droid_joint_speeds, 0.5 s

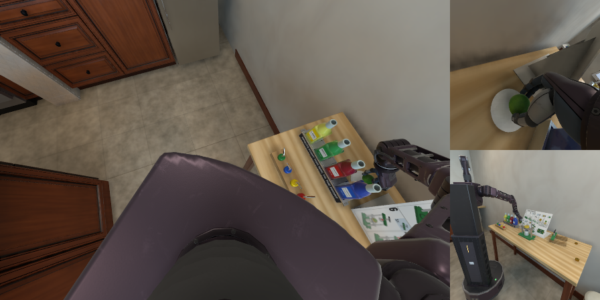R joints 72 46 -127 54 -102 67 -40, 444 -479 52, 1 0 -100, -44 -90 -1, 38, tips 13 13 104, 20 63 106, 5 65 105, -8 33 51, -18 33 46. Torso joints 810. Base. Camera 98 20 682, 28 15 -95, 45 -89 0

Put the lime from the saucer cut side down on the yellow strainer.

[0.56, 0.37, -0.14, 1.00, -0.50, 0.21, -0.01, 0.72, 0.002, 0.003, -0.001, 0.001, -0.002, 0.000, 0.000, -0.002, 0.000, -0.002, 0.003, -0.005, -0.001, 0.004, -0.003, 0.000, 0.000, 0.000, 0.000]
